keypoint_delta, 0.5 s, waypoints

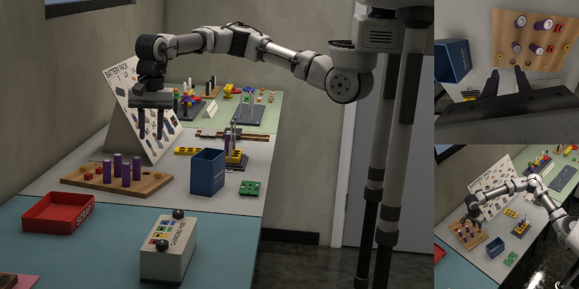R -154 418 1524, 1 100 -1, -100 1 4, 34. Base. Camera 548, 1 28 96, 100 -4 0

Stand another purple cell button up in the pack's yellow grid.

R469521473497500499497499498 B500500500
